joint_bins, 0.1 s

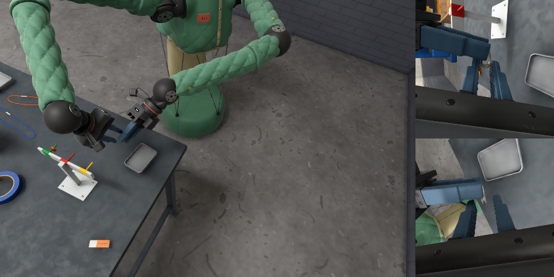R joints -22 122 7 85 151 -84 150, 693 -641 169, -11 49 -86, 38 -78 -49, 27. L joints 99 -16 -93 70 78 -30 -65, 713 -618 163, 25 -83 -50, -15 48 -87, 17. Torso joints 504. Camera 1211 -634 904, -44 31 -84, 44 89 9

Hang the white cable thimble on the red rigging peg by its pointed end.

128 128 128 128 128 128 128 63 128 128 128 128 128 128 128 0 128
